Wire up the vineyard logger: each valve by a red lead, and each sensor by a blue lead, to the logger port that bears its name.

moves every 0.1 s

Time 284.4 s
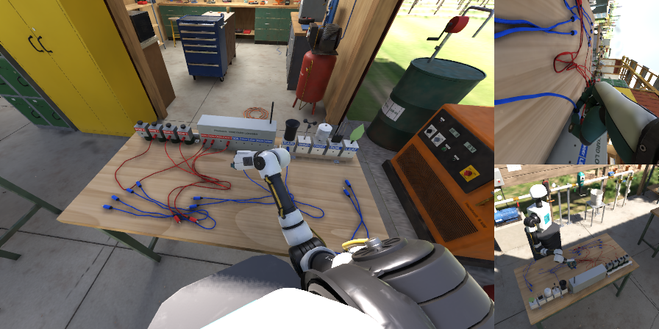C549 R495641380488567573401500484003t518534606i518558608m507545563r490543556l478542551e545629279 E478548

R525500524500527500500t501515492i503486491r500500499
R538503532500523499500t501516491i503485490
R543504538501515499500t501515492i503486491
R538504538501509499500t502515491i503485490
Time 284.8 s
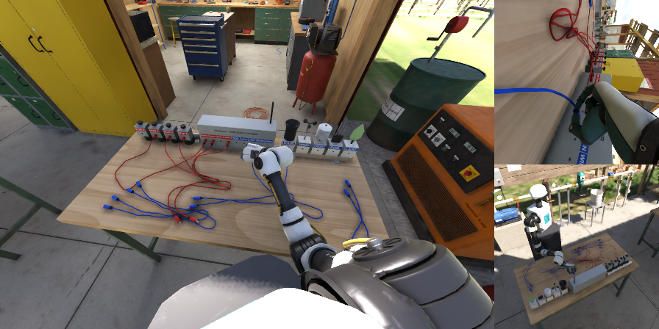C549 R509642392507567574401500510003t517534606i519559608m507545563r490543556l478542550e546628281 E478548

R528503533t502516491i502484490
R518501525
R508500514
Rt501512493i502488492m500500499
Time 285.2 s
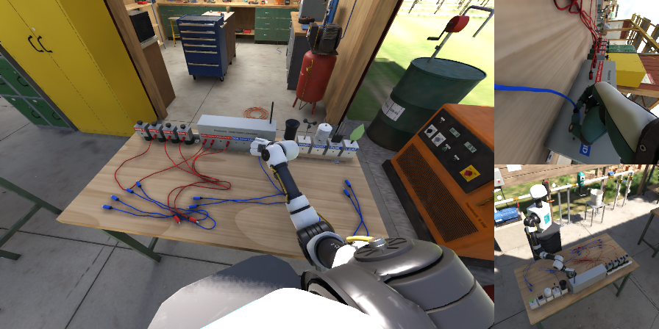C549 R515643401510567574401500513003t518534606i518559608m507545563r490543556l478542550e551624288 E478548

Rt501507496i502492495
hold
Ri502493496
hold
